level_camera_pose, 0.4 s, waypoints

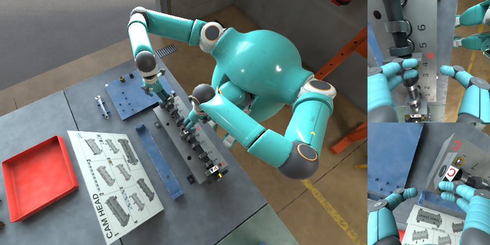R -137 674 431, 0 100 0, 86 0 -52, 40, tips 0 -29 130, 12 26 130, -12 31 131. L 58 674 292, 0 100 1, 90 0 44, 40, tips 0 29 129, 12 -27 130, -12 -29 131. Base. Camera 822, -1 91 41, 100 1 0
R466669358500600500586500448040t500500500i500500500m500500500 L514668323500600501590500544040t500500500i500500500m500500500 B500500500

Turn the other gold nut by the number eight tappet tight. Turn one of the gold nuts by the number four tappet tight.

R466665357500600500590500456039i500515502m500482496 L514665324500600501585499552040i500499500m500501500
